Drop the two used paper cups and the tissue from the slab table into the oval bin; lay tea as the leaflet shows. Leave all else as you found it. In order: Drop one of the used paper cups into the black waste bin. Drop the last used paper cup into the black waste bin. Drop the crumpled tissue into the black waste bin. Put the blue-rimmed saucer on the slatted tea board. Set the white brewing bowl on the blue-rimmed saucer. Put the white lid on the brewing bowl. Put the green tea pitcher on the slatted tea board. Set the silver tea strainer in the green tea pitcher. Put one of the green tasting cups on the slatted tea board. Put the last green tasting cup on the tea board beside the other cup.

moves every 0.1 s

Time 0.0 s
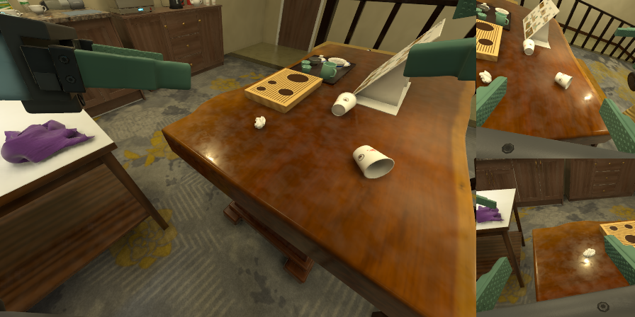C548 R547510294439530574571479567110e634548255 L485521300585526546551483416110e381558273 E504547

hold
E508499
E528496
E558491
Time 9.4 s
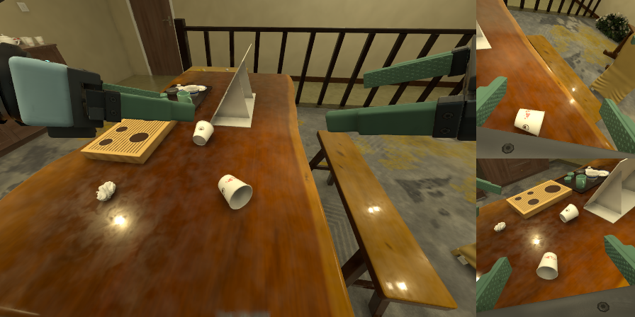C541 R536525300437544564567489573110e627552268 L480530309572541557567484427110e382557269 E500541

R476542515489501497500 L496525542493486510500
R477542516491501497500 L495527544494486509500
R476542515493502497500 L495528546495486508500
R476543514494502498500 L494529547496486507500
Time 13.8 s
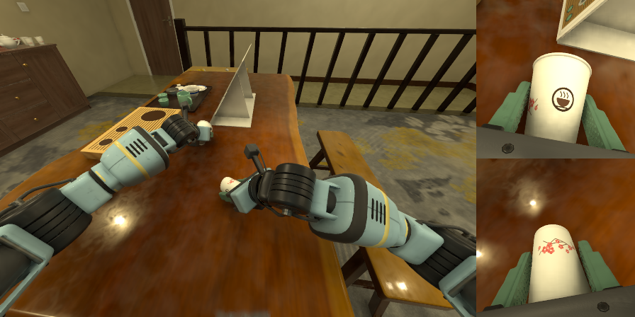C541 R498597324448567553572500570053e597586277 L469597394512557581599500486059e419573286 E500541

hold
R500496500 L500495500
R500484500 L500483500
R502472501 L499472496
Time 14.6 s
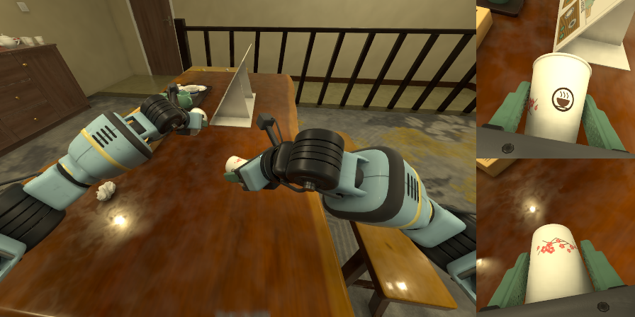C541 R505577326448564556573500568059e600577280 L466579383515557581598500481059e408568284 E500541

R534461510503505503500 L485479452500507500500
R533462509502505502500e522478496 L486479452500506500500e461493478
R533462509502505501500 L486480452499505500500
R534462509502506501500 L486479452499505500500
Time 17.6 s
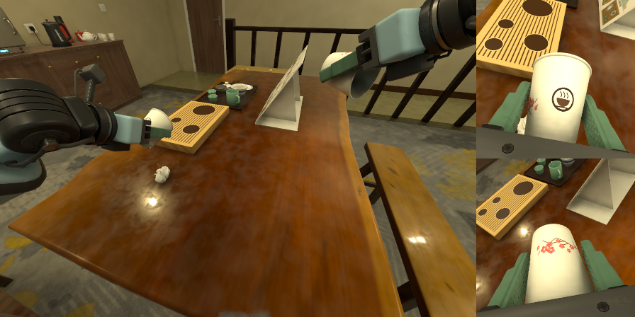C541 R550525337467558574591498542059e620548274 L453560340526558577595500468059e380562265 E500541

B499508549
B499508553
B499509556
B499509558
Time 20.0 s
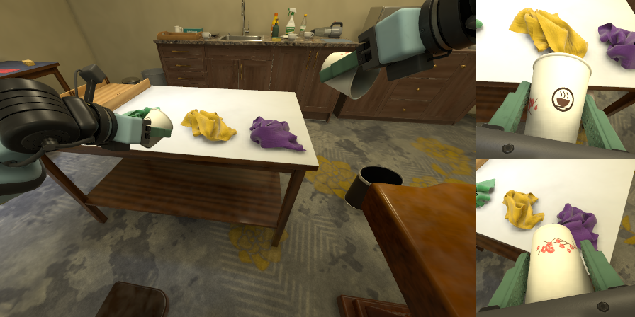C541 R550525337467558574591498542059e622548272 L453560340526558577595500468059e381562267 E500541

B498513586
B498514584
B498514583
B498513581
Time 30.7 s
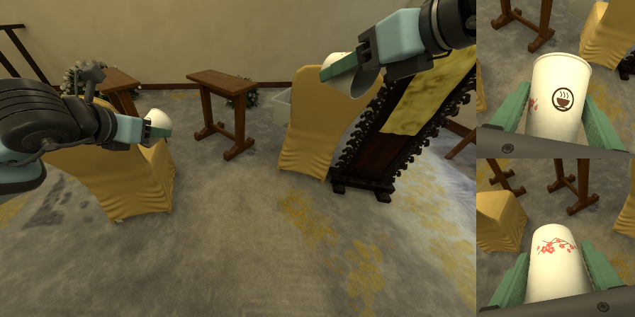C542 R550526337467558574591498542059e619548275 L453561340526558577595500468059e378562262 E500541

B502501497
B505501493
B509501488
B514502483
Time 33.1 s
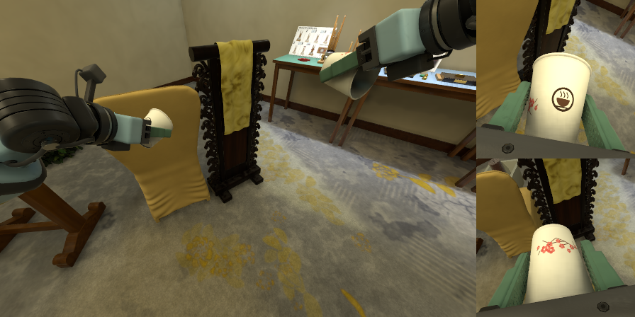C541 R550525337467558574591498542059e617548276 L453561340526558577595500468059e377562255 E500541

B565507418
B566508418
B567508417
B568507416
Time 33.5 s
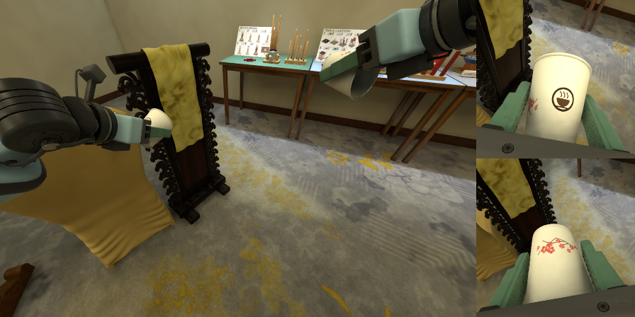C541 R550525337467558574591498542059e617548276 L453561340526558577595500468059e377562255 E500541

B568507416
B567507417
B567507417
B567508417
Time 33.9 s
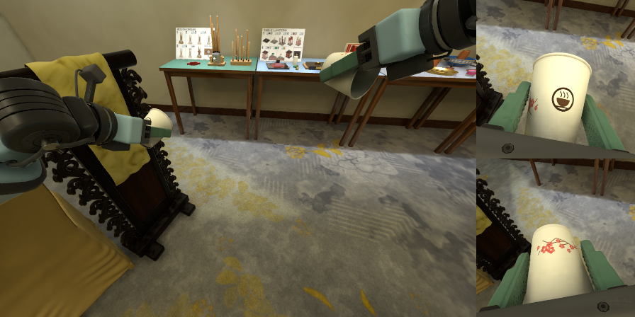C541 R550525337467558574591498542059e617548276 L453560340526558577595500468059e377562255 E500541

B566508418
B565507419
B564507420
B563507422
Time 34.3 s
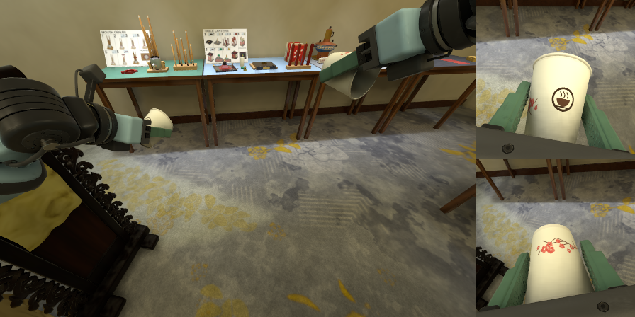C541 R550525337467558574591498542059e617548276 L453560340526558577595500468059e377562256 E500541

B561507424
B560507426
B558507428
B556507430
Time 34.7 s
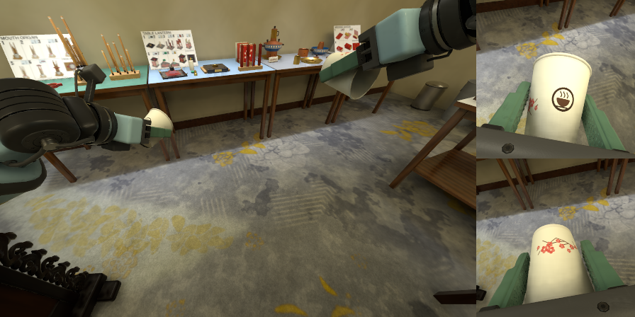C542 R550525337467558574591498542059e617548276 L453561340526558577595500468059e377562256 E500541

B554507433
B552507436
B549506439
B546506442
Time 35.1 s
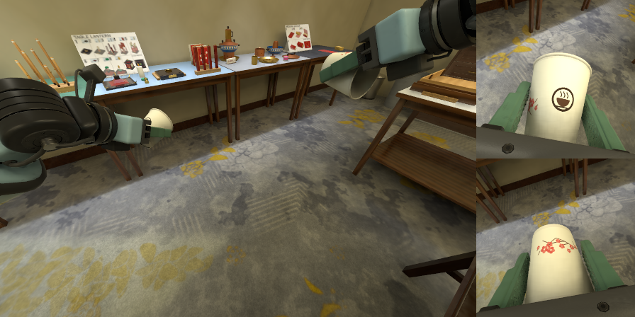C542 R550525337467558574591498542059e617548276 L453561340526558577595500468059e377562258 E500541

B544506445
B541506448
B538505452
B535505457
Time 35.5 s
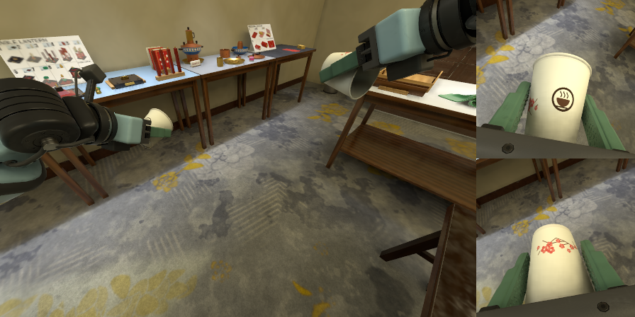C542 R550525337467558574591498542059e617548276 L453561340526558577595500468059e377562259 E500541

B532505461
B528505464
B525504468
B522503473
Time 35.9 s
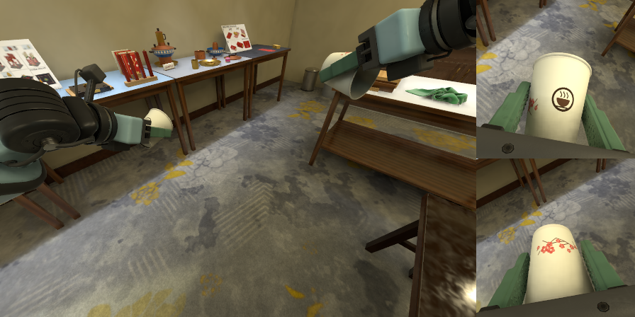C541 R550525337467558574591498542059e618548276 L453560340526558577595500468059e377562261 E500541

B518503478
B514503482
B511502486
B508501491
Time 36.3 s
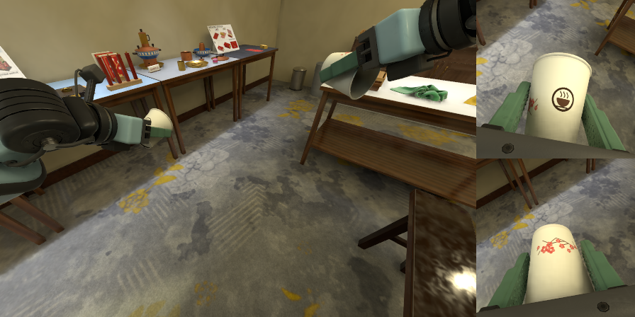C541 R550525337467558574591498542059e618548276 L453560340526558577595500468059e378562262 E500541

B504501495
hold
hold
hold
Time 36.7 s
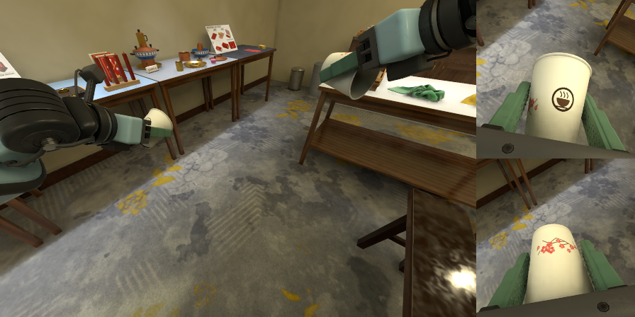C541 R550525337467558574591498542059e619548276 L453560340526558577595500468059e378562263 E500541

hold
hold
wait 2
B502500500
B505500499
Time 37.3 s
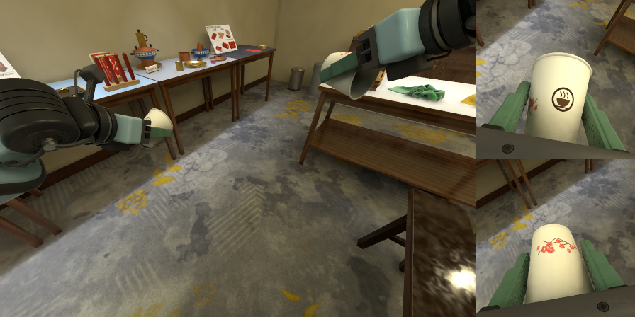C541 R550525337467558574591498542059e618548276 L453560340526558577595500468059e378562263 E500541

B508501499
B511501498
B515501498
B519501497
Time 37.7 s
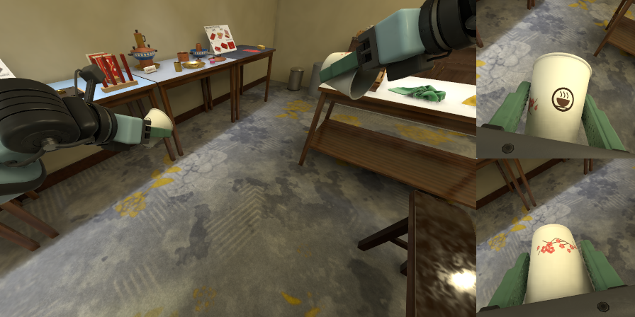C541 R550525337467558574591498542059e619548276 L453560340526558577595500468059e378562263 E500541

B522501497
B525502496
B528502496
B531502496
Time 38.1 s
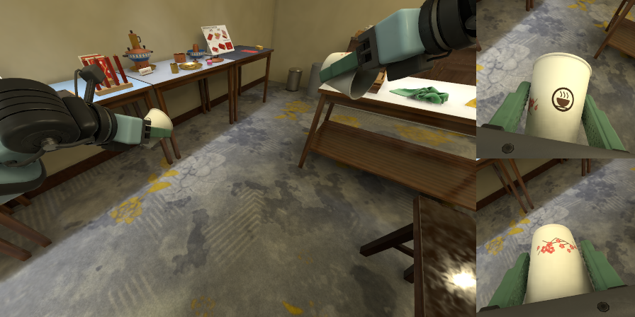C541 R550525337467558574591498542059e619548276 L453560340526558577595500468059e378562263 E500541

B533502495
B536502494
B540502494
B543503494
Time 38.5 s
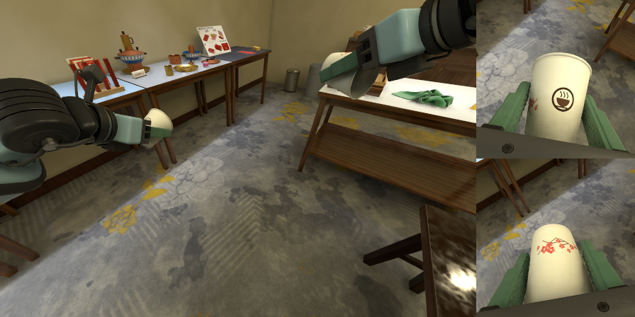C541 R550525337467558574591498542059e619548276 L453560340526558577595500468059e378562264 E500541

B545503494
B548503493
B551503492
B553503492
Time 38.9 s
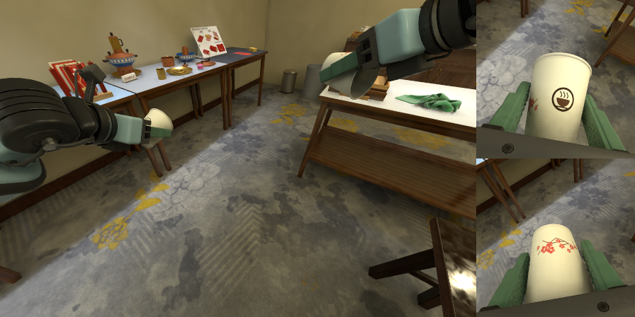C541 R550525337467558574591498542059e618548276 L453560340526558577595500468059e378562263 E500541

B555503492
B557503492
B559504491
B561504491
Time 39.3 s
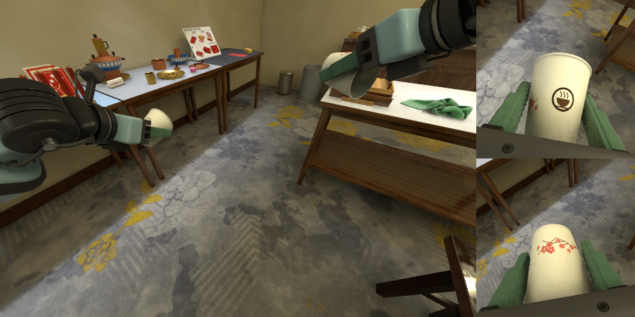C541 R550525337467558574591498542059e618548276 L453560340526558577595500468059e378562263 E500541

B563504491
B565504491
B567503490
B568503490
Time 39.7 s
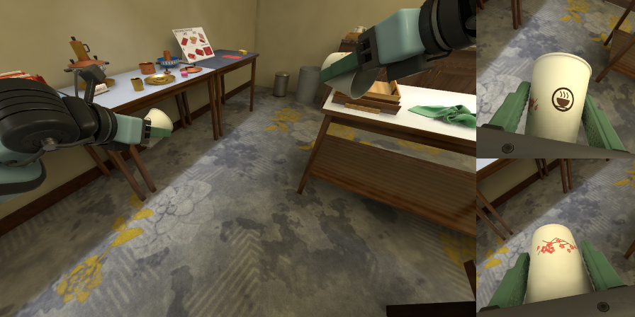C541 R550525337467558574591498542059e619548276 L453560340526558577595500468059e378562263 E500541

B569504490
B570504490
B571504489
B572504489
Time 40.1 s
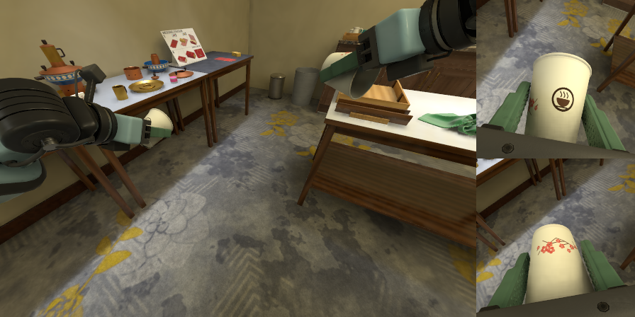C541 R550525337467558574591498542059e619548276 L453560340526558577595500468059e378562263 E500541

B572504489
B573504489
B574505489
B574505490
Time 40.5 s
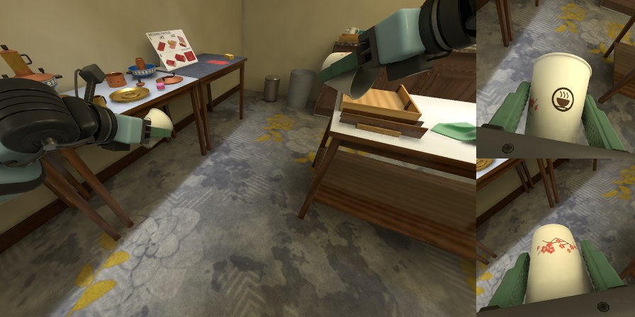C541 R550525337467558574591498542059e618548276 L453560340526558577595500468059e378562263 E500541

B573504490
B573504489
B574504489
B573504489
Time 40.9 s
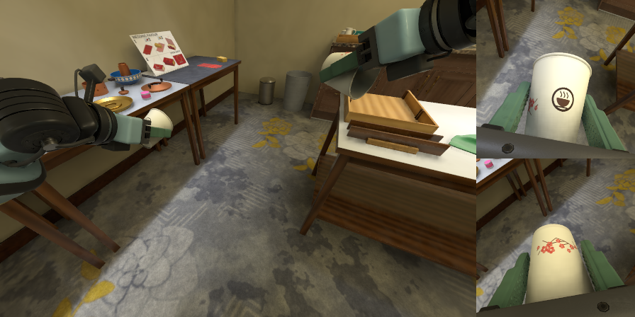C541 R550525337467558574591498542059e618548276 L453560340526558577595500468059e378562263 E500541

B572504489
B572504489
B571504490
B570504490
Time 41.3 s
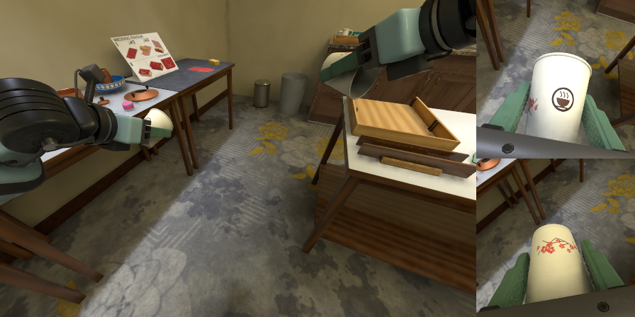C541 R550525337467558574591498542059e619548276 L453560340526558577595500468059e378562263 E500541

B569504490
B567504490
B566504490
B565504490
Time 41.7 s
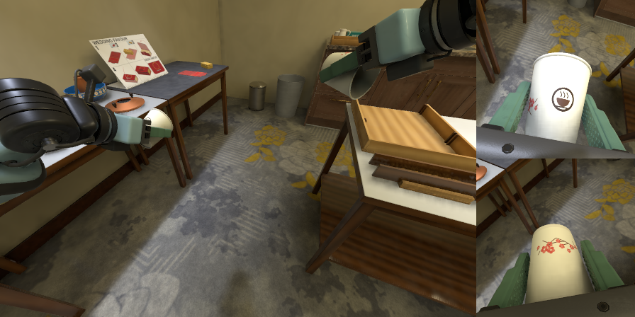C541 R550525337467558574591498542059e619548276 L453560340526558577595500468059e378562263 E500541

B563504491
B561504491
B559503491
B556503492
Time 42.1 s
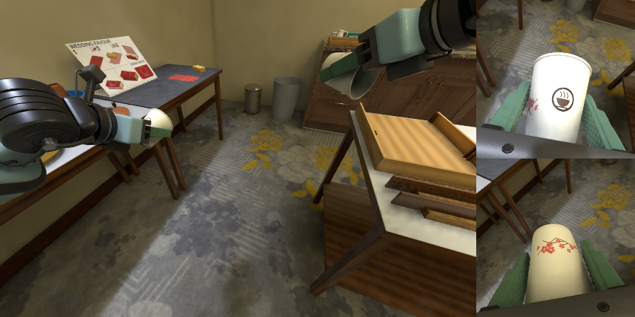C541 R550525337467558574591498542059e619548276 L453560340526558577595500468059e378562263 E500541

B554503492
B552503492
B550503493
B548503493
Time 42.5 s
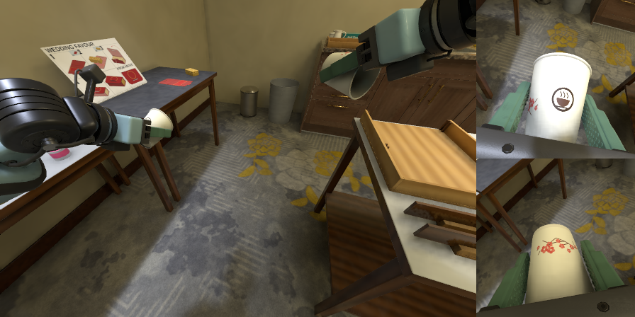C542 R550525337467558574591498542059e619548276 L453560340526558577595500468059e378562263 E500541

B545503493
B542503494
B539502495
B536502495
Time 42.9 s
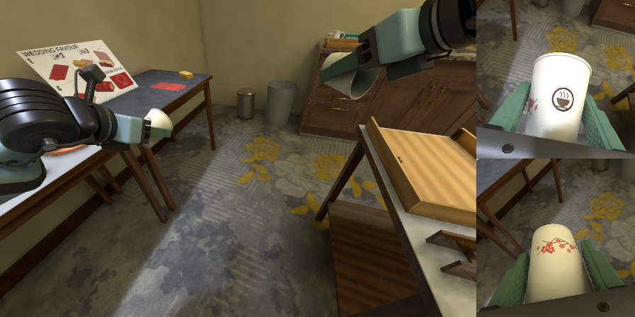C542 R550525337467558574591498542059e619548276 L453560340526558577595500468059e378562263 E500541

B533502495
B530502495
B527502496
B524502497
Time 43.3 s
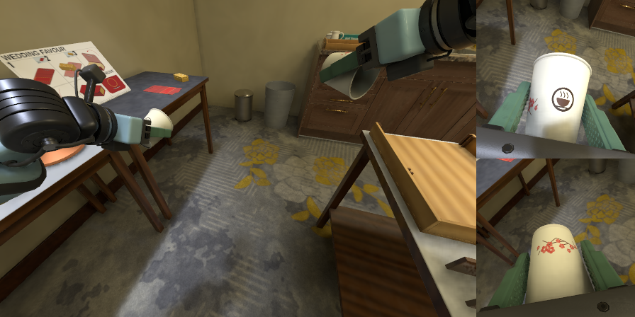C542 R550525337467558574591498542059e619548276 L453560340526558577595500468059e378562263 E500541

B521501497
B518501497
B514501498
B511501498
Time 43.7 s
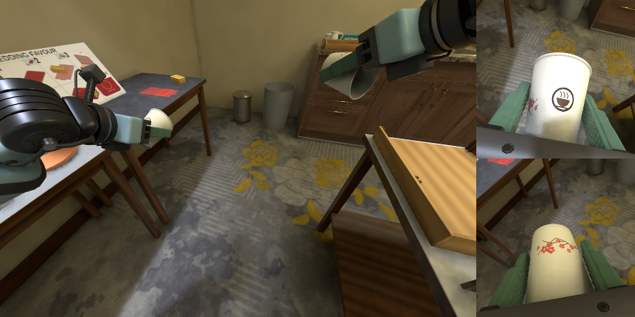C542 R550526337467558574591498542059e618548276 L453561340526558577595500468059e378562263 E500541

B508501499
B504500500
hold
B503500498
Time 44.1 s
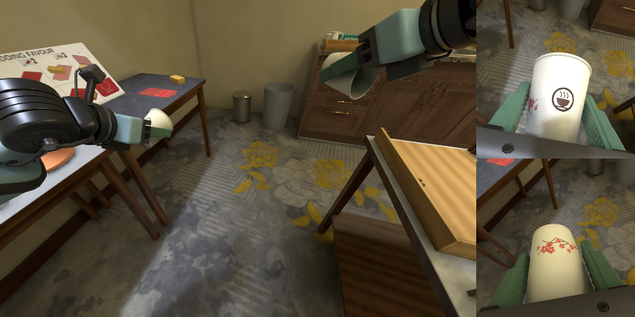C542 R550525337467558574591498542059e618548276 L453560340526558577595500468059e378562263 E500541

B507501496
B512502495
B516503494
B520503492
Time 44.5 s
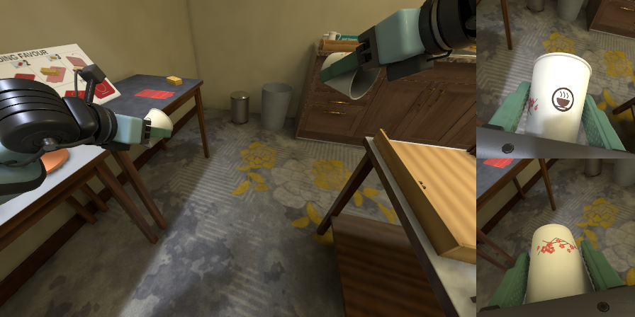C541 R550525337467558574591498542059e618548276 L453560340526558577595500468059e378562263 E500541

B524504490
B528504488
B532505486
B536505485
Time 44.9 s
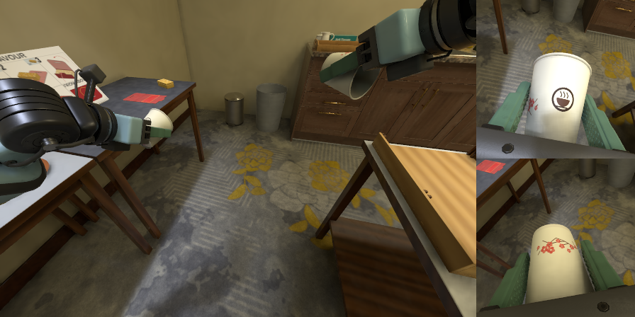C541 R550525337467558574591498542059e618548276 L453560340526558577595500468059e378562263 E500541

B539506484
B542506483
B546507481
B549507479
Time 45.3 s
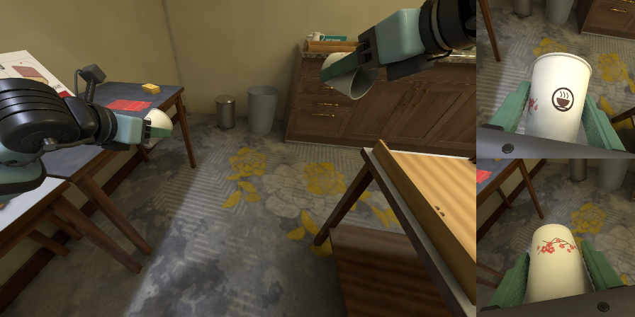C541 R550525337467558574591498542059e618548276 L453560340526558577595500468059e378562264 E500541

B552507478
B555508477
B557508476
B560508475
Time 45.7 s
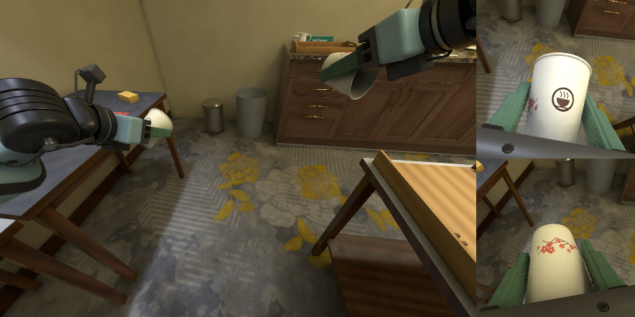C541 R550525337467558574591498542059e619548276 L453560340526558577595500468059e378562263 E500541

B562508474
B564509473
B566509472
B568509471
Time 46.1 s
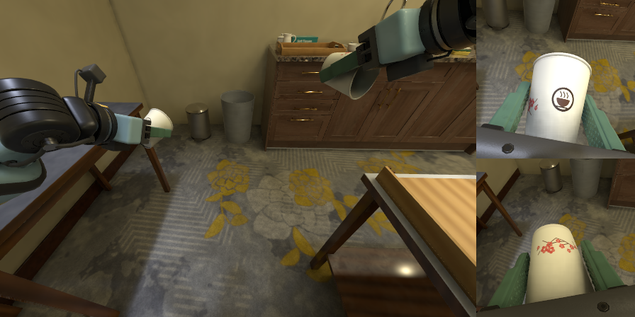C541 R550525337467558574591498542059e619548276 L453560340526558577595500468059e378562263 E500541

B569509471
B570510471
B571510470
B572510470
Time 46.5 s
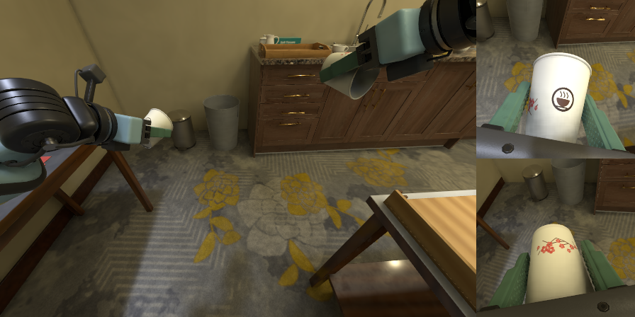C541 R550525337467558574591498542059e619548276 L453560340526558577595500468059e378562263 E500541

B572509470
B572509469
B572510469
B572510470
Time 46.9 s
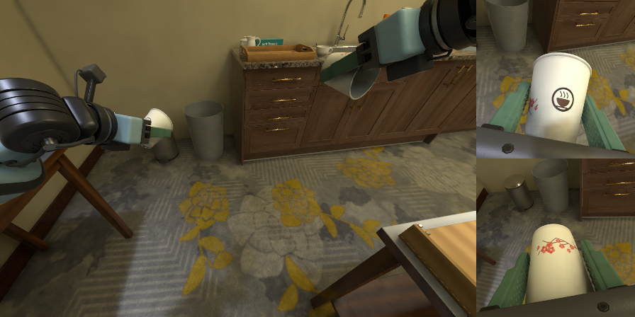C541 R550525337467558574591498542059e618548276 L453560340526558577595500468059e378562263 E500541

B571510470
B570509471
B569509471
B568509471
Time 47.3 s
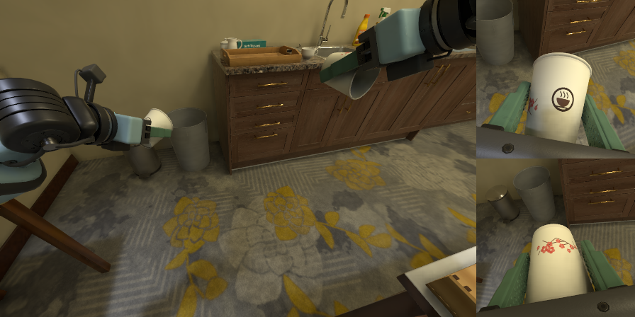C541 R550525337467558574591498542059e619548276 L453560340526558577595500468059e378562263 E500541

B566509472
B564509473
B563509474
B561508475
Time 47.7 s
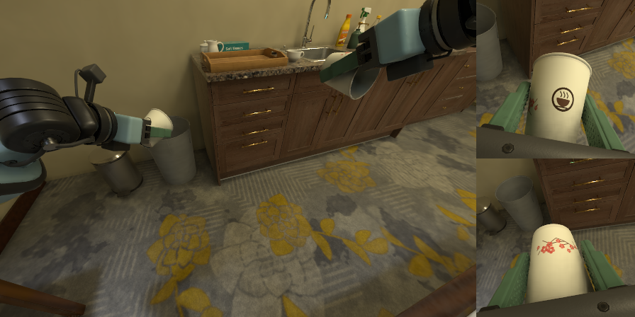C541 R550525337467558574591498542059e619548276 L453560340526558577595500468059e378562263 E500541

B558508476
B555508476
B552508477
B549507479
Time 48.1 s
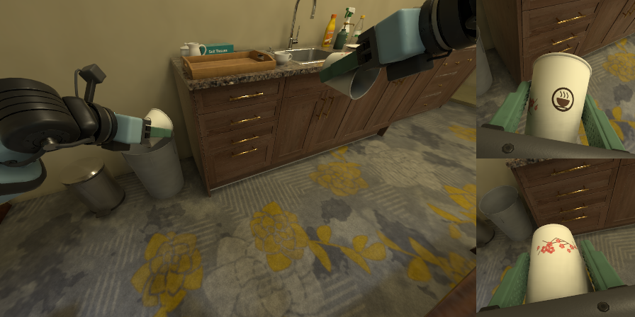C542 R550525337467558574591498542059e619548276 L453560340526558577595500468059e378562263 E500541

B547506481
B543506482
B539506483
B536506485
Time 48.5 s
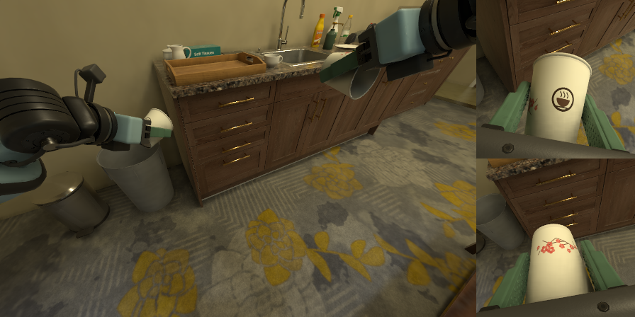C542 R550526337467558574591498542059e619548276 L453561340526558577595500468059e378562263 E500541

B533505487
B529504488
B524504489
B520503491
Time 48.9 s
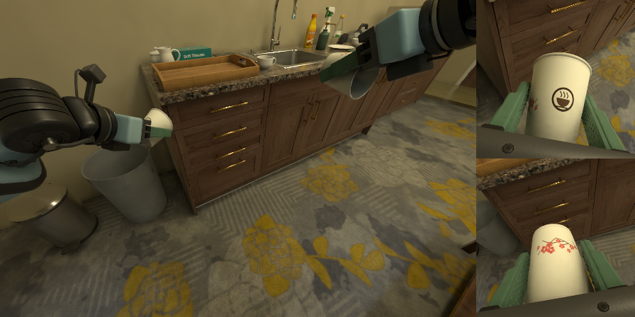C542 R550526337467558574591498542059e618548275 L453561340526558577595500468059e378562263 E500541

B516502493
B513502495
B509502497
hold
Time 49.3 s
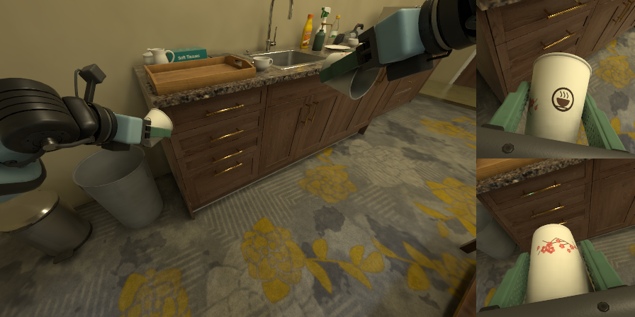C542 R550526337467558574591498542059e618548276 L453561340526558577595500468059e378562263 E500541

hold
hold
hold
hold
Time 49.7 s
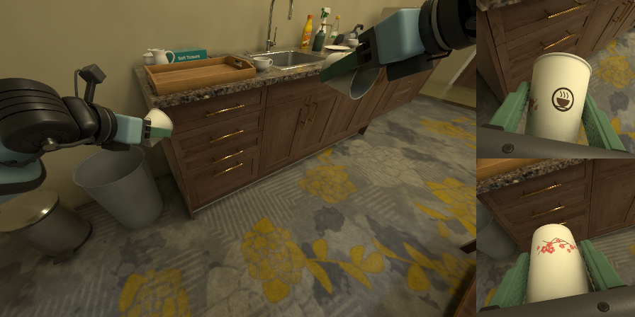C541 R550525337467558574591498542059e618548276 L453560340526558577595500468059e378562263 E500541

B501500499
B504499494
B511498485
B520496474
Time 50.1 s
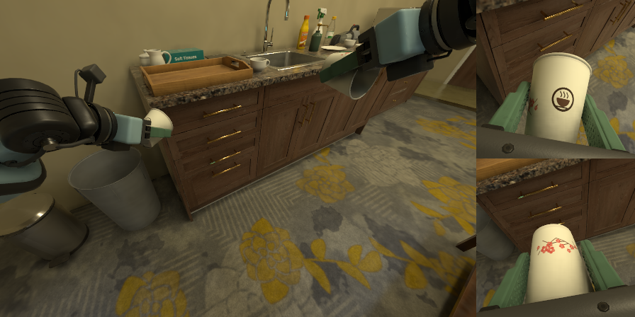C541 R550525337467558575591498542059e619548277 L453560340526558577595500468059e378562264 E500541

B528494464
B534492456
B540490448
B545489441
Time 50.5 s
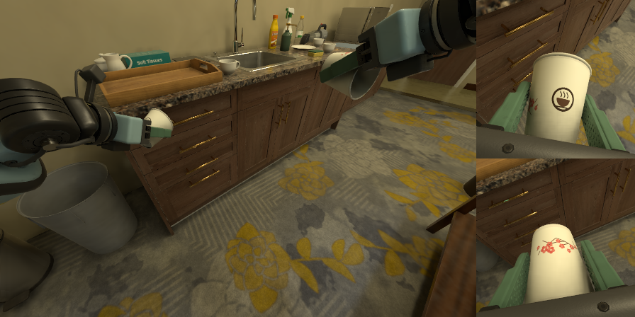C541 R550525337467558575591498542059e619548276 L453560340526558577595500468059e378562264 E500541

B549487435
B553486430
B555485426
B557485423
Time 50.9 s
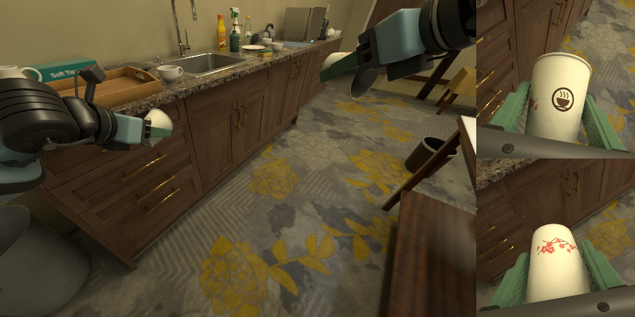C541 R550525337467558574591498542059e619548276 L453560340526558577595500468059e378562263 E500541

B558485422
B557485423
B556485425
B554485429
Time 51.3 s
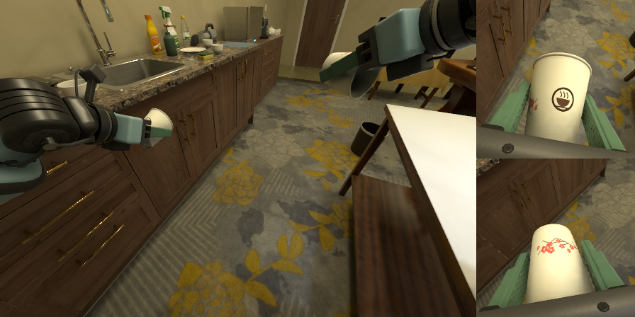C542 R550525337467558574591498542059e619548276 L453561340526558577595500468059e378562263 E500541

B551487433
B546488438
B541490445
B535491453
